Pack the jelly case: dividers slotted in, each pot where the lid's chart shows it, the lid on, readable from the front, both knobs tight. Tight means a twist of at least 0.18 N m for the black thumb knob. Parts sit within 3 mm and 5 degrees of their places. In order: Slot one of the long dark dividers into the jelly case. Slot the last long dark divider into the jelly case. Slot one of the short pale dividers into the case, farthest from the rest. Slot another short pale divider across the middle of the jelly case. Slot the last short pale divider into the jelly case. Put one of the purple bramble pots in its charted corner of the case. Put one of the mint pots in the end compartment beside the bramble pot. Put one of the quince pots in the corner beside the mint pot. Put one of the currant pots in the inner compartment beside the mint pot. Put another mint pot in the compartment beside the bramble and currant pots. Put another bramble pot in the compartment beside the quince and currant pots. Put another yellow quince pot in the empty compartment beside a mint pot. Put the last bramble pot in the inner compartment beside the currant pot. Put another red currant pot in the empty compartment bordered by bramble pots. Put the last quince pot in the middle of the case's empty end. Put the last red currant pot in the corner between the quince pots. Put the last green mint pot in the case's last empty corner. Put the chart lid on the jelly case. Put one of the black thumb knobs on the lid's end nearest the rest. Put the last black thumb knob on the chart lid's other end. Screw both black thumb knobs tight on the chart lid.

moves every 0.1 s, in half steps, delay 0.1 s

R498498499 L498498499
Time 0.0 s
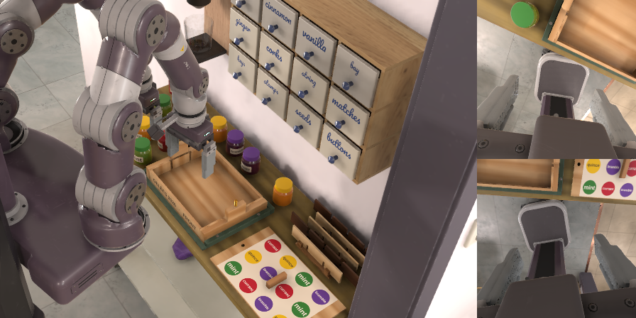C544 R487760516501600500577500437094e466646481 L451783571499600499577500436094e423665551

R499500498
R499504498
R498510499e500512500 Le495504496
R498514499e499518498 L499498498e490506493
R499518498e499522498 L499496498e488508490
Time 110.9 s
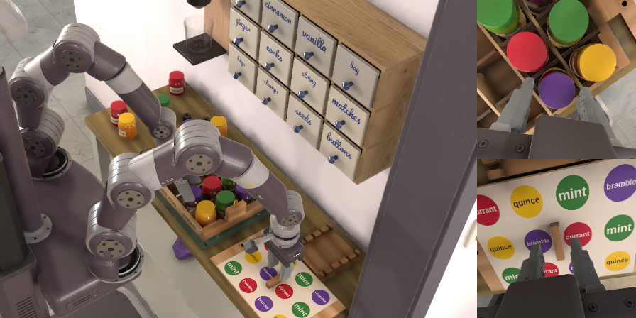C544 R541827492501600500559500419036e491721488 L485818552531595494483500401058e421713558

L513460579501468502500
L518484592501464502500
L518500599501462504500
L517504600501460504500
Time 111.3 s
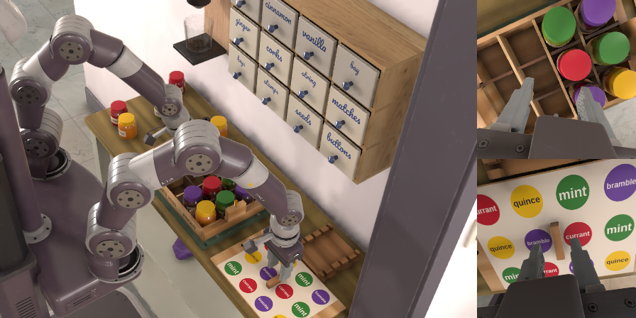C544 R541827492501600500559500419036e491721488 L488812569530596501506499400058e418711563

L517504600501460502500
L517506602501460502500
L516508604501460502500
L517508602499460502500
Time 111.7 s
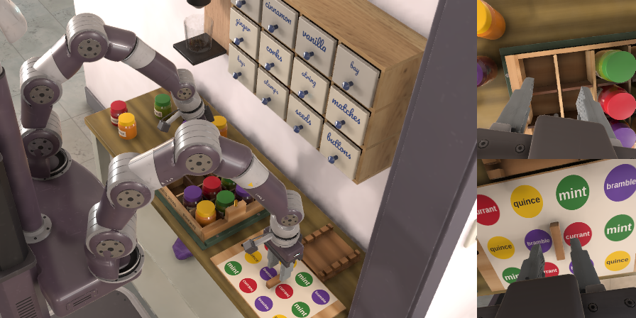C544 R541827492501600500559500419036e491721488 L492813591525596509535500406058e425714570

L519510603499460502500
L517510602501460502500
L517510600501462502500
L515510594499464502500
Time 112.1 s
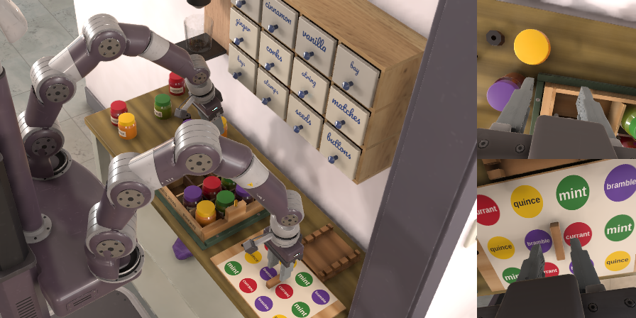C544 R541827492501600500559500419036e491721488 L497815612519597515561500421058e432720579

L510508574499472502500
L507506550500482500500
L503502526502490499500
hold
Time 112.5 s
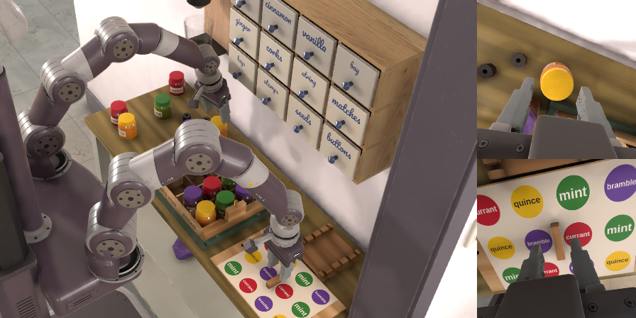C544 R541827492501600500559500419036e491721488 L499817626515598517574500433058e437727587

hold
L498500499500500500500
hold
L498502499500500500507
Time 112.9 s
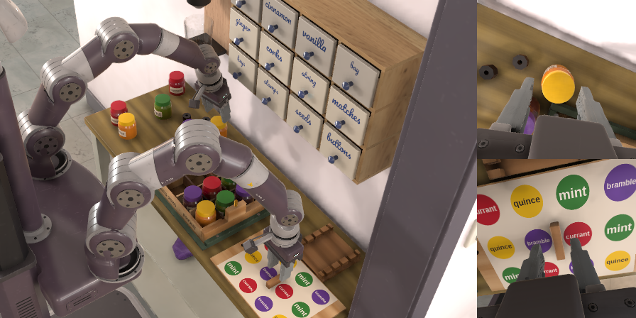C544 R541827492501600500559500419036e491721488 L499817627515597517575501434058e438727587

L499514496
L502528494
L501536496
L499534498
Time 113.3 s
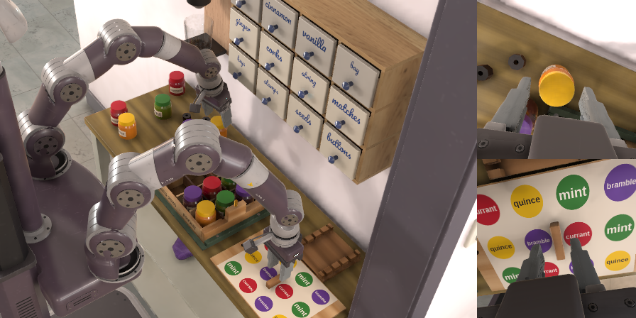C544 R541827492501600500559500419036e491721488 L500822626515597518575501434065e439729588

L498520499
hold
hold
hold
L498500499498500499460
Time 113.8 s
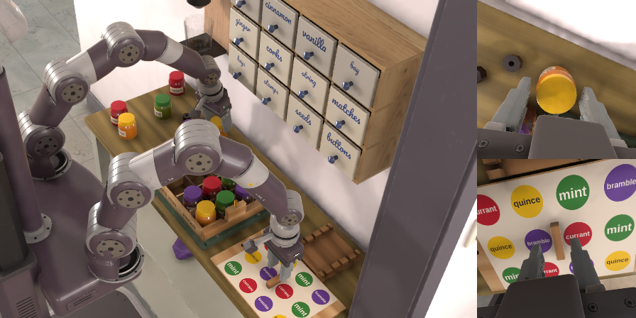C544 R541827492501600500559500419036e491721488 L500826626515597518575501434065e441731588

L498500499498500499460
L498498499500500500460
L498498499500500500490
L498498499500500500490
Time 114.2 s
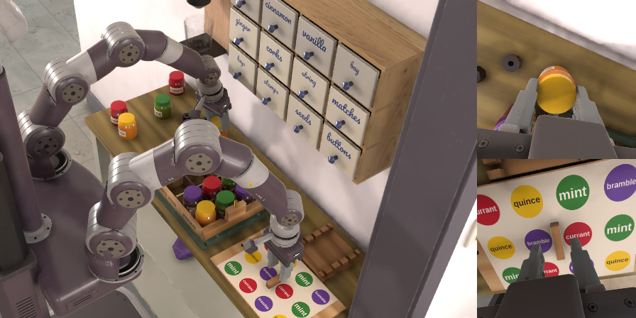C544 R541827492501600500559500419036e491721488 L500826626515597517575500434047e441731588

L498498501500500500490
L498490501
L498474499
L498448491501506498500
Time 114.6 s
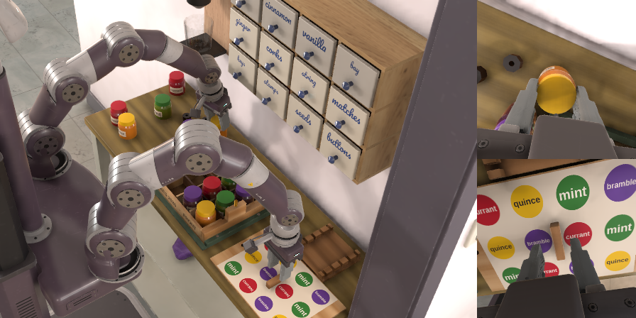C544 R541827492501600500559500419036e491721488 L500825626514597517575500433047e440731588

L498424477501516498500
L498426462500526500500
L500448450500534500500
L501472444500536500500
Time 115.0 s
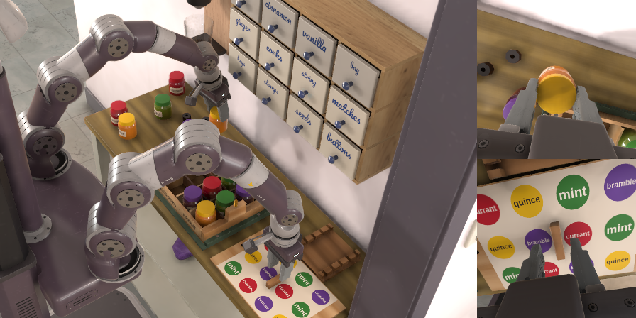C544 R541827492501600500559500419036e491720488 L500811620518597515564500423047e435724584

L499486444499538502500
L499494444500538500500
L499500444500538500500
L497502443498538499500
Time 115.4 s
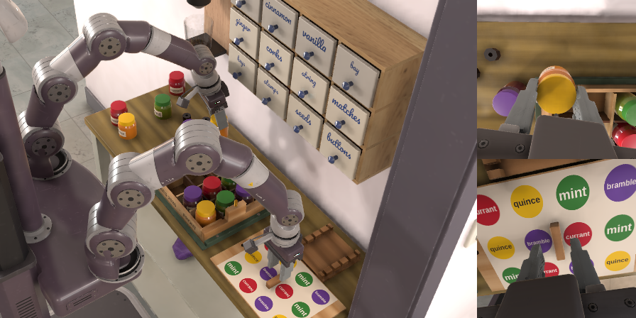C544 R541827492501600500559500419036e491721488 L500809607521597510540501408047e432719579

L499502444498538499500
L499504444500536500500
L499502444500536500500
L497502445500536500500
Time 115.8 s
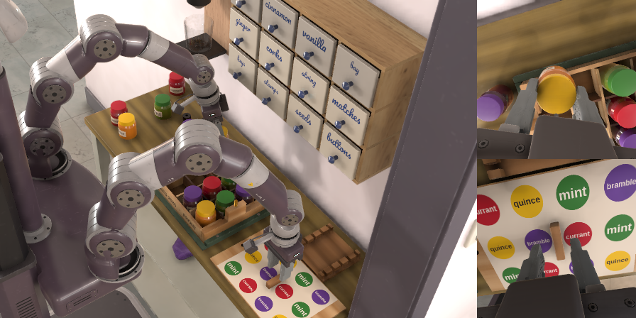C544 R541827492501600500559500419036e491721488 L501810593523597502509500400047e431718574

L497502445500536500500
L498502454498530499500
L499500468498522499500
L497500482500514500500
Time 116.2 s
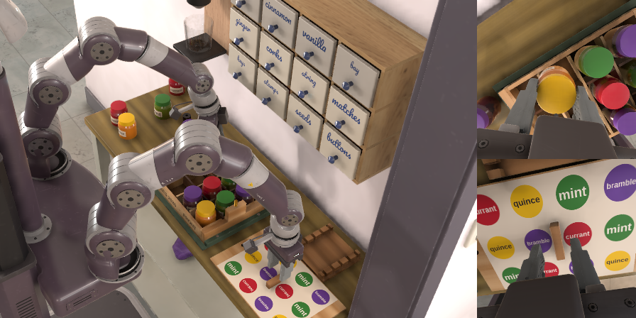C544 R541827492501600500559500419036e491721488 L501811584523597497487500401047e431717571

hold
hold
hold
L499506498
L499516496
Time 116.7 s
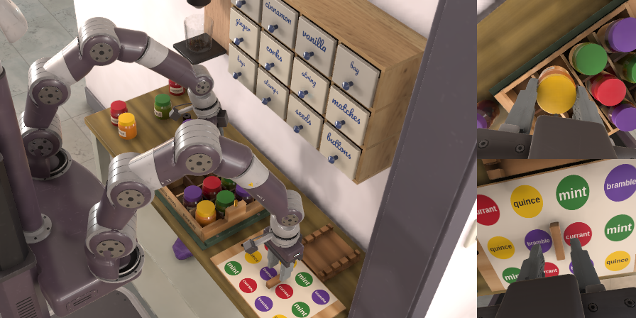C544 R541827492501600500559500419036e491721488 L501811583523597497484500401047e431718571

L499524498
L498530499
L498536499
L498540499
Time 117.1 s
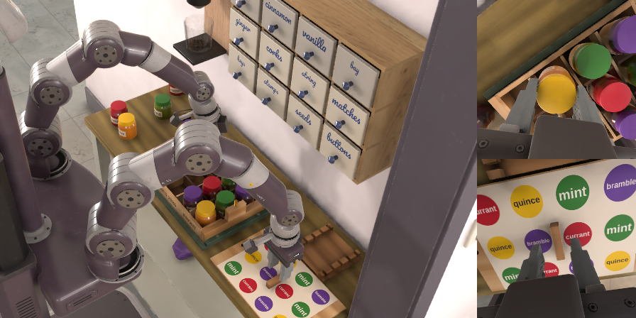C544 R541827492501600500559500419036e491721488 L501816582522597497484500401047e433719571

L496532499
L498518501
L498508501
hold
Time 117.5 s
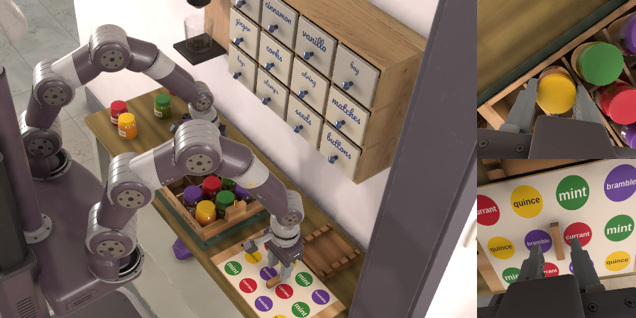C544 R541827492501600500559500419036e491721488 L501824582523597497484500401047e436723572

hold
L496502499500500500511
hold
hold
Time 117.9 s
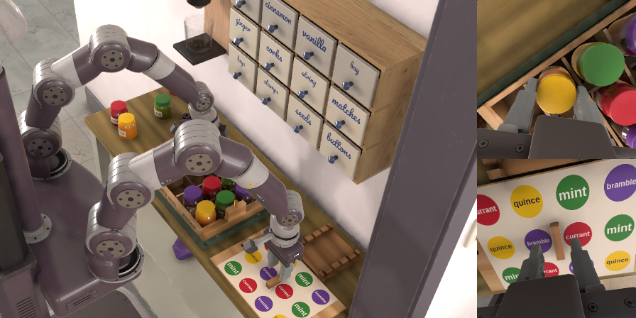C544 R541827492501600500559500419036e491721488 L501824582523597496484500401058e436723572

hold
L498488501
L498472501
L489456511500496500500
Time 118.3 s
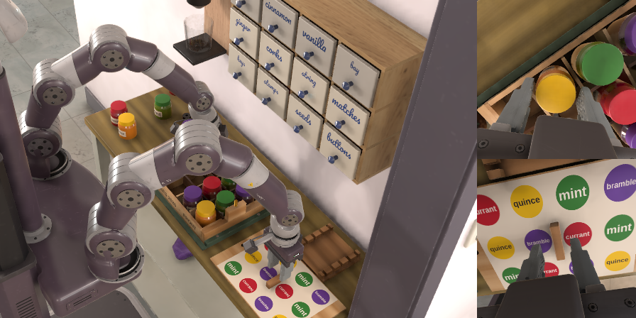C544 R541827492501600500559500419036e491721488 L501823582523597496484500401058e436722572

L471440529500490500500
L452446551500484500500
L441472571500476500500
L438496586500472500500
